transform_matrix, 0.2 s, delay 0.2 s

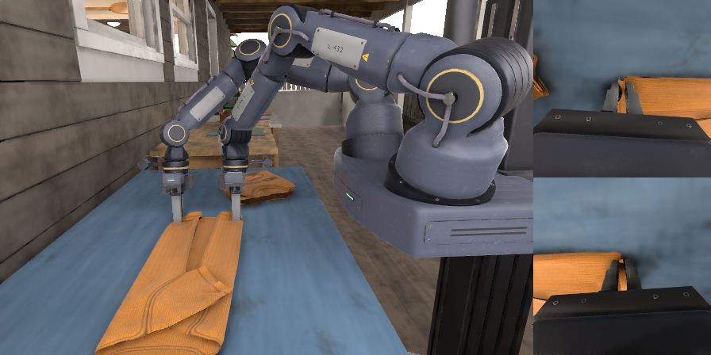R 571 -175 15, 0 19 -98, 0 -98 -19, 11. L 416 -175 15, 2 19 -98, 0 98 19, 11. Base. Camera 359 650 363, -3 -96 -28, -100 4 -2
right matrix: 1.000 0.000 -0.001 0.571 0.000 -0.981 0.193 -0.175 -0.001 -0.193 -0.981 0.015; gripper: 0.011
left matrix: -1.000 0.002 0.019 0.416 0.006 0.982 0.189 -0.175 -0.018 0.189 -0.982 0.015; gripper: 0.011
base: 0.000 0.000 0.000

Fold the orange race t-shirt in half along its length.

right matrix: 1.000 0.000 -0.001 0.571 0.000 -0.979 0.202 -0.171 -0.001 -0.202 -0.979 0.015; gripper: 0.008
left matrix: -1.000 0.002 0.018 0.416 0.006 0.980 0.198 -0.170 -0.017 0.199 -0.980 0.014; gripper: 0.009
